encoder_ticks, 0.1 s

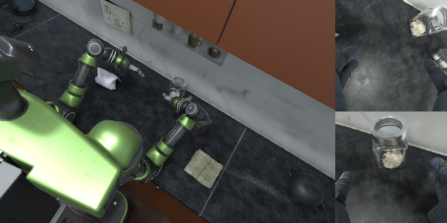R joints 22 16 110 -116 102 -120, 641 -270 996, 76 21 -61, 28 -96 1, 126, tips 0 -72 145, 12 71 146, -12 71 147. L joints -10 27 110 56 -92 118, 621 -7 1058, 37 -37 -85, -7 -92 38, 108, tips 0 63 146, 12 -62 147, -12 -62 147. Torso joints 573. Camera -123 -361 1942, 56 9 -82, 37 -92 15
2297,2229,3298,723,3207,683,126,0,-72,145,12,71,146,-12,71,147,1938,2355,3299,2683,1005,3388,108,0,63,146,12,-62,147,-12,-62,147,573

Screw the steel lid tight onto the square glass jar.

2312,2225,3338,739,3235,711,125,0,-71,145,12,71,146,-12,71,147,1938,2355,3298,2683,1005,3388,109,0,63,146,12,-62,146,-12,-62,147,573
